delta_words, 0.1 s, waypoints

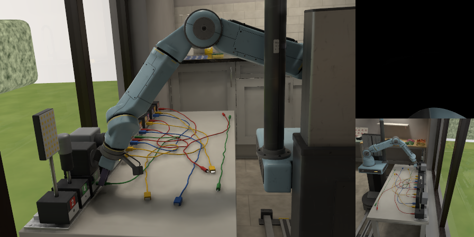R -243 428 941, -40 91 6, 16 0 99, 10. Base. Camera 469, -2 26 97, 100 6 0

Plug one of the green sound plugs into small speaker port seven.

R right 2 up 1 tipaway 0 close 10 B500500500
